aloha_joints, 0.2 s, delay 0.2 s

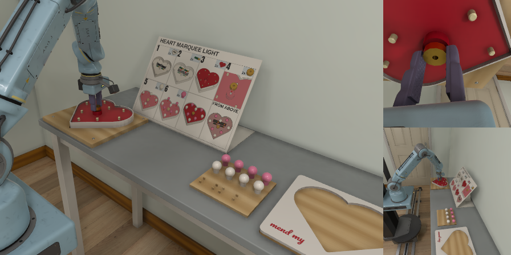R joints -8 40 29 105 -40 49 -73, 505 240 861, 0 0 -100, -93 -37 0, 26. Torso joints 468. Base. Camera -73 -570 1303, 73 50 -47, 60 -80 6
[-0.145, 0.697, 0.499, 1.825, -0.697, 0.861, -1.274, 0.37, 0.468, 0.000, 0.000, 0.000]

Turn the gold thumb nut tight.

[-0.322, 0.673, 0.277, 1.795, -0.492, 0.829, -0.515, 0.00, 0.468, 0.000, 0.000, 0.000]
